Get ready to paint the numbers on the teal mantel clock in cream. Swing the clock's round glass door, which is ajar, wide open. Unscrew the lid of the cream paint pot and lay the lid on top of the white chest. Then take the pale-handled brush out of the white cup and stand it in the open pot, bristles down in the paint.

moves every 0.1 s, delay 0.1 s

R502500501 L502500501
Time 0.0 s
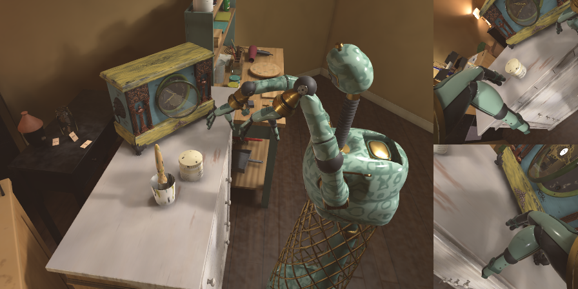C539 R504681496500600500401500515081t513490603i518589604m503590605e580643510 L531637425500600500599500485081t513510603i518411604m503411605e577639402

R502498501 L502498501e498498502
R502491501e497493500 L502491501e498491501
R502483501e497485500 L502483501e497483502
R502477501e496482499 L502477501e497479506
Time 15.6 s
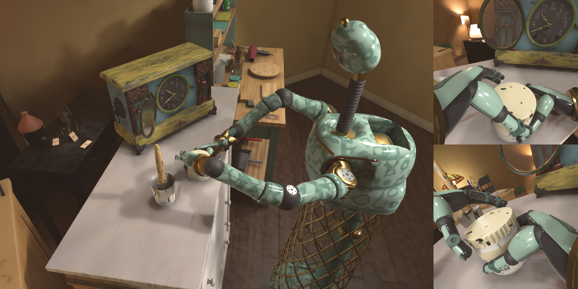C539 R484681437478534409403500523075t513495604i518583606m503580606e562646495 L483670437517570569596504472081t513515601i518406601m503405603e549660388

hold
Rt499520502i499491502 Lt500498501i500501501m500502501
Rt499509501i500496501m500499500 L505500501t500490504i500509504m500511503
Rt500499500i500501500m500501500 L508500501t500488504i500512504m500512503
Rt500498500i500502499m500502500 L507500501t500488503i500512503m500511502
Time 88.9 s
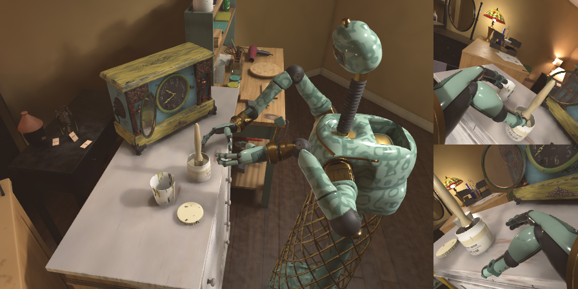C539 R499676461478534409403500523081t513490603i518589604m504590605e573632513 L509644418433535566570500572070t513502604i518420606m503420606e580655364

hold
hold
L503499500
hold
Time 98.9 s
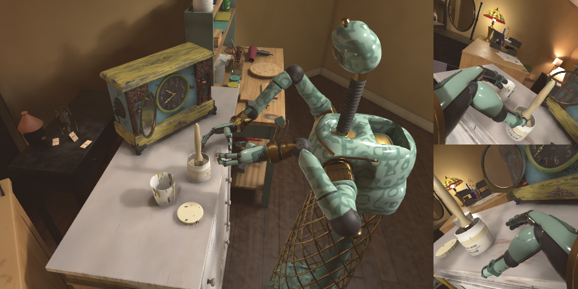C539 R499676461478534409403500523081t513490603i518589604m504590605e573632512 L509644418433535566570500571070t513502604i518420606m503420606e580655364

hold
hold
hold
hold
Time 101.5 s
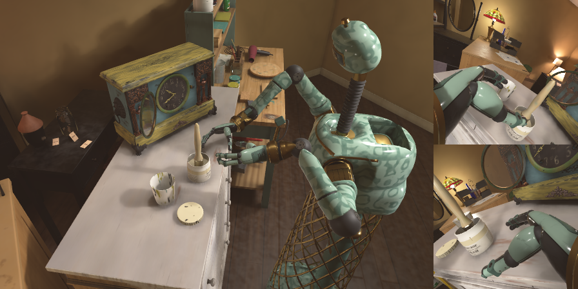C539 R499676461478534409403500523081t513490603i518589604m504590605e573632512 L509644418433535566570500571070t513502604i518420606m503420606e580655364

done
